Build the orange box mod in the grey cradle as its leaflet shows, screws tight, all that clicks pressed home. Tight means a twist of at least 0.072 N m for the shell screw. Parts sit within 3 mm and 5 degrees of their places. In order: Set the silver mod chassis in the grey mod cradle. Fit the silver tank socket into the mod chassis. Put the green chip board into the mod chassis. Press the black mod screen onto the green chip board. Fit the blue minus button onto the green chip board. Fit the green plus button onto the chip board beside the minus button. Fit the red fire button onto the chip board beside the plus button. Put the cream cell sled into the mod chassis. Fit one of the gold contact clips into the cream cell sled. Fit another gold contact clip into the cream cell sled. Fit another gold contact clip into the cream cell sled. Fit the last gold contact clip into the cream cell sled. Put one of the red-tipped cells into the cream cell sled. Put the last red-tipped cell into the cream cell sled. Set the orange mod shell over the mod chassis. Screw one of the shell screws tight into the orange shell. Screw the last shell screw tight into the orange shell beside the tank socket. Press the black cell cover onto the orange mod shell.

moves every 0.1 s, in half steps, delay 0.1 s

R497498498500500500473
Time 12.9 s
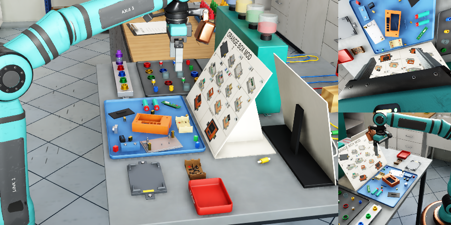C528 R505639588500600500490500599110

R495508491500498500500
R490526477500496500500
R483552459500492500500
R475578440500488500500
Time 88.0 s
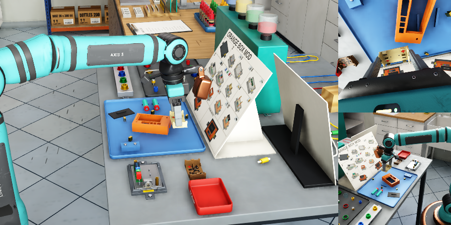C528 R504680569510599502488500599075

R451498374
R451498374500498500500
R451498374
R450498375
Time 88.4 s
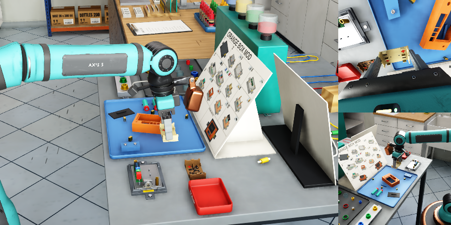C528 R497680548510599502487500599075

R451498376
R454498383497498500500
R459500395
R466502413
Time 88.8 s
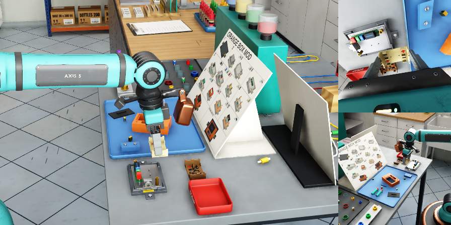C528 R490680531510599502486499599075

R475514438
R483522459
R490520480
hold
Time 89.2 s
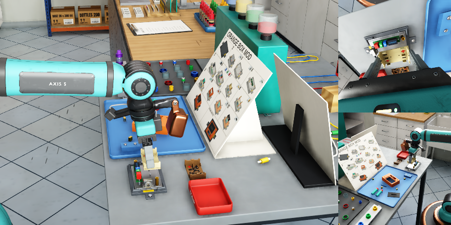C528 R485683518510599501486500599075

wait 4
R499498502
hold
hold
hold
R497500500
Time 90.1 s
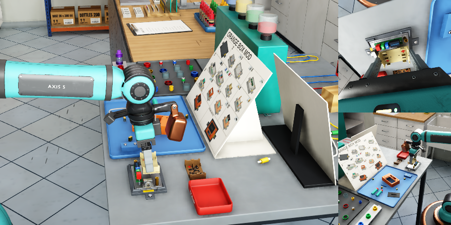C528 R485684518510599501486500599075

R497504500
R497516500
R497526500
R499528502
R499526502
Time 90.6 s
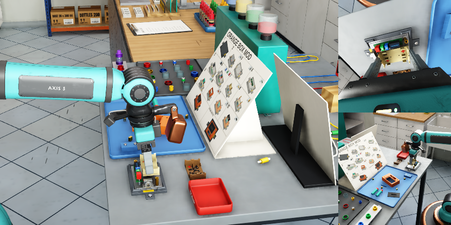C528 R485687518510600501486500599075

R499520502501500498500
R497518500
R498512499
hold
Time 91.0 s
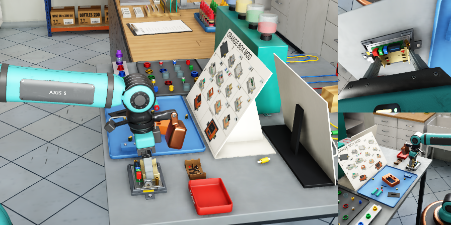C528 R485690518510599501486500599075

R498504499
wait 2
R498502499
R497500500500500500510
R497498500500500500506
hold
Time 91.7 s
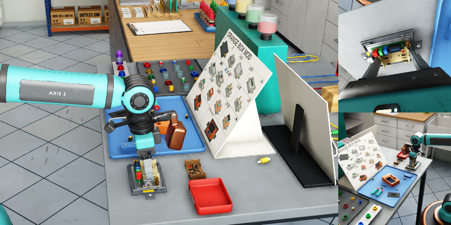C528 R485691518510599501486500599081

hold
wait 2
R498470499
R499444504500498500500
R500432520500494500500
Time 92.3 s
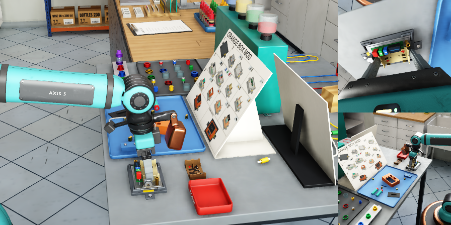C528 R485690518510599501486500599081

R498442542500490500460
R500464576499484502460
R501482604499478504460
R502494625499472504462
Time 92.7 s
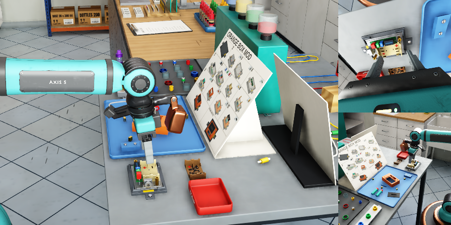C528 R485680526510599502479500598043

R502498635499470504500
R501498640499470504500
R500498641501470506500
R500500641501470506500
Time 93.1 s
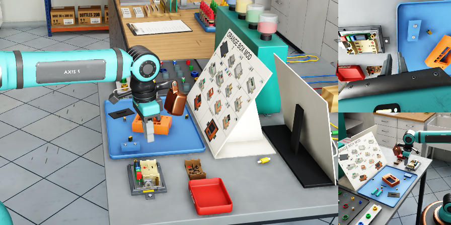C528 R485679548507600502463501593016

R501500642501470506500
R502500641499470504500
R502498641499468504500
R502500641499468504500
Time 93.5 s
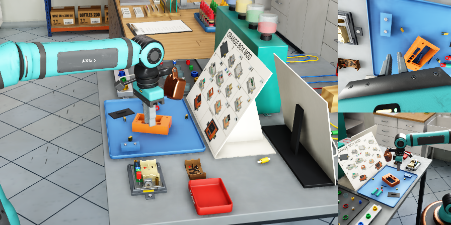C528 R486679571504600501448501585016

R501500640499468504500
R501500640499470504500
R502498635500472503500
R501500620500474503500
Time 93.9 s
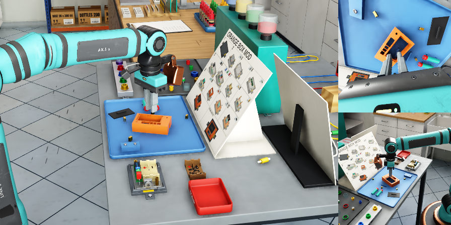C528 R486679595501600501433501574016

R501504600499478502500
R500516568499484502500
R500526543
R500524520502496501500
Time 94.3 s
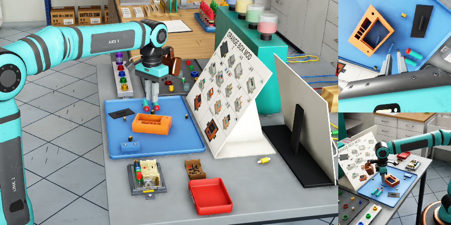C528 R487680610500600499425501566016

hold
hold
hold
hold
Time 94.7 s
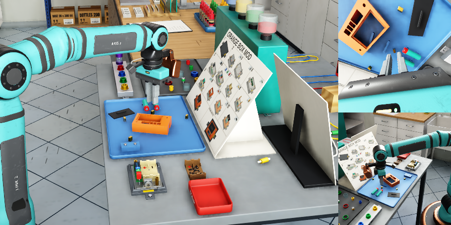C528 R487684613500600500424500565016

hold
hold
R498498496
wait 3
R498514499500498500500
R498530499
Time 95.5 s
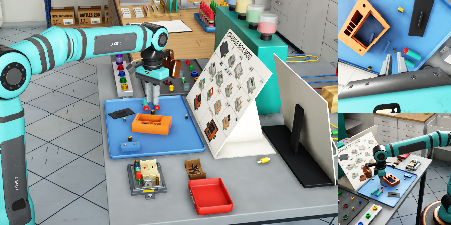C528 R487684613500600500424500565016

R498542499
R500542497
R498532496
R498524496
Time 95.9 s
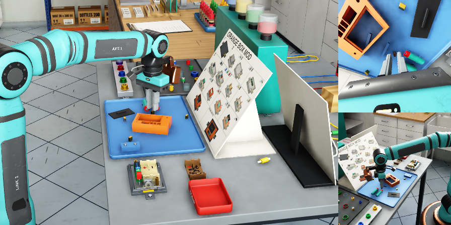C528 R487691613500600500423500564016

hold
hold
hold
R498498499500500500484
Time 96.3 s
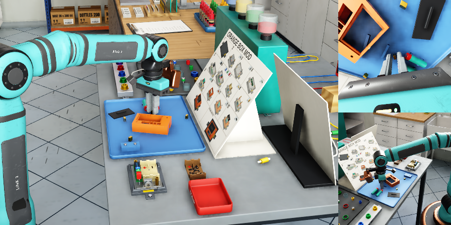C528 R487693612500600500423500564016

hold
hold
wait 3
R498470499
R498444496
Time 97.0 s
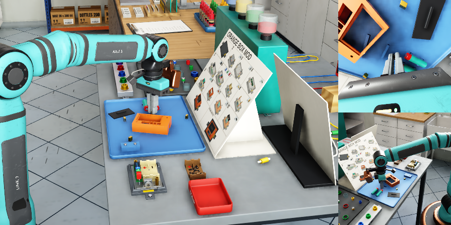C528 R487693612500600500423500564006

R499426484501502498500
R498430466501506498500
R500452434500512500500
R501472404500518500500
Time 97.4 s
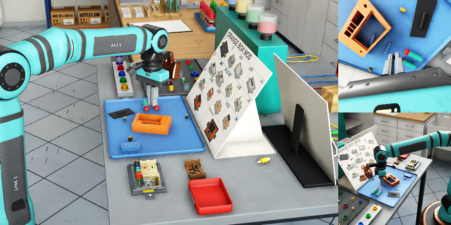C528 R487684611500600500424500565006

R502490380500524500500
R501496367500526500500
R502498363498528499500
R502498360498528499500
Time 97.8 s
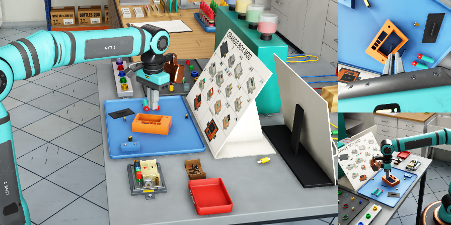C528 R488681590500600501434499575006

R502496360498528499500
R502498360498528499500
R502498360498528499500
R502498360498528499500
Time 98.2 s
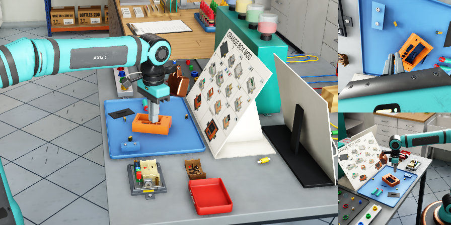C528 R488681567500600501447499585006

R502498360497528500500
R502498360497528500500
R504498361497528500500
R504498361498528499500
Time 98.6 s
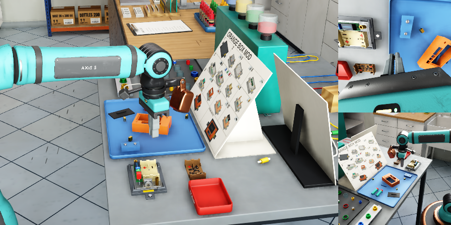C528 R489681544500600501462499592006

R502498363498526499500
R501498367498526499500
R502498380497524500500
R501502400497520500500
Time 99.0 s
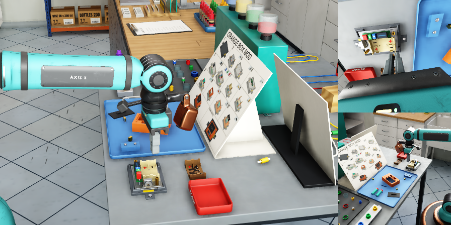C528 R489680522500600501477499597006

R501514427497514500500
R501524453498508499500
R500522474498504499500
hold
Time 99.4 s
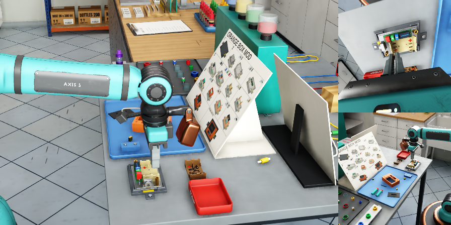C528 R490682511500600500484500599006

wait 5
R499498502
hold
hold
hold
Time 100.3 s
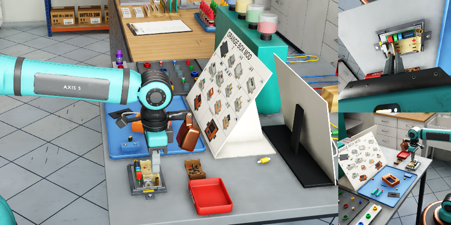C528 R490684509500600500485500599006

R497500500
R497504500
R497512500500502500500
R497518500
R498520499
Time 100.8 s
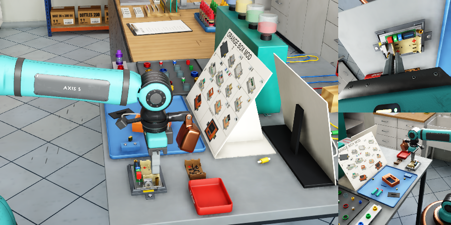C528 R490686510500600500486500599006

R498518499
R498516499
R497514500
R497510500
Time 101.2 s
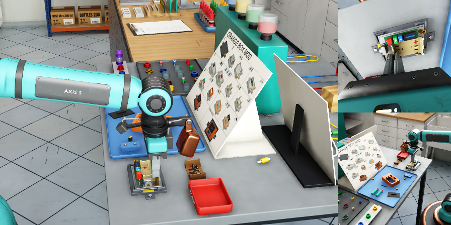C528 R490689509500600500486500599006

hold
hold
R497502500
R497500500500500500510
R497498500500500500504
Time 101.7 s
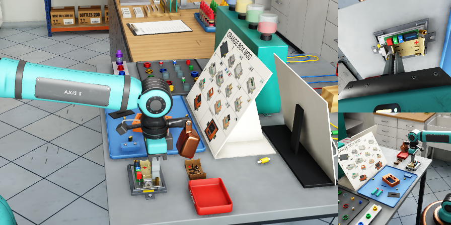C528 R490689509500600500486500599006

hold
R500498497
hold
hold
hold
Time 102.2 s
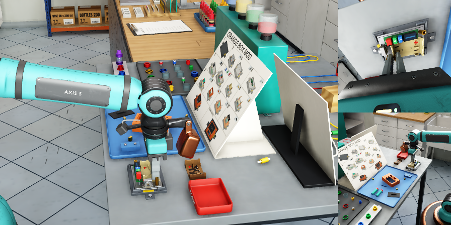C528 R490690510500600500486500599009

hold
R497470500
R496446505500498500500
R490436523501490498500
R481448544500482500506
R471468576500470500500
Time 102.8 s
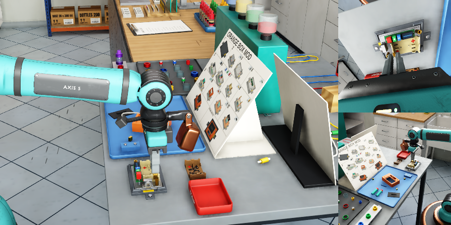C528 R489682511500600500483500599009

R463484603500460500500
R457494621500452500500
R454498629502448501500
R451498632502448501500
